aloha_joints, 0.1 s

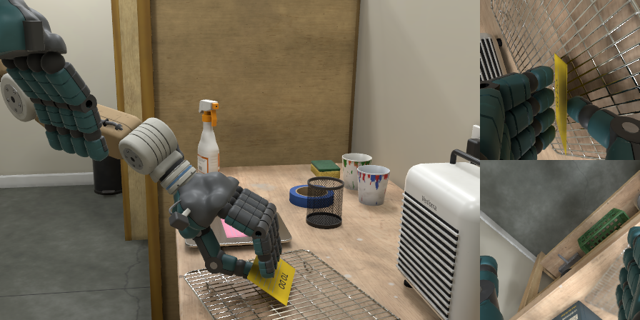R joints 63 -12 58 3 -117 -62, 610 37 301, 0 0 -100, 0 100 0, 156, tips 0 -96 181, 43 93 184, 14 93 184, -14 93 184, -43 93 184. L joints 30 12 55 -14 -46 39, 737 376 63, 64 30 -70, -64 -30 -71, 14, tips 0 22 180, 43 -18 183, 14 -18 183, -14 -18 183, -43 -18 183. Torso joints 733. Camera 1202 -290 463, -58 77 -27, 80 60 0
[0.529, 0.209, 0.962, -0.239, -0.795, 0.675, 0.09, 0.000, 0.022, 0.180, 0.043, -0.018, 0.183, 0.014, -0.018, 0.183, -0.014, -0.018, 0.183, -0.043, -0.018, 0.183, 1.108, -0.213, 1.016, 0.052, -2.038, -1.089, 1.00, 0.000, -0.096, 0.181, 0.043, 0.093, 0.184, 0.014, 0.093, 0.184, -0.014, 0.093, 0.184, -0.043, 0.093, 0.184, 0.733]

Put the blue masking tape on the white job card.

[0.501, 0.203, 1.017, -0.241, -0.822, 0.667, 0.18, 0.000, 0.031, 0.180, 0.043, -0.026, 0.183, 0.014, -0.026, 0.183, -0.014, -0.026, 0.183, -0.043, -0.026, 0.183, 1.107, -0.213, 1.017, 0.052, -2.038, -1.089, 1.00, 0.000, -0.096, 0.181, 0.043, 0.093, 0.184, 0.014, 0.093, 0.184, -0.014, 0.093, 0.184, -0.043, 0.093, 0.184, 0.733]
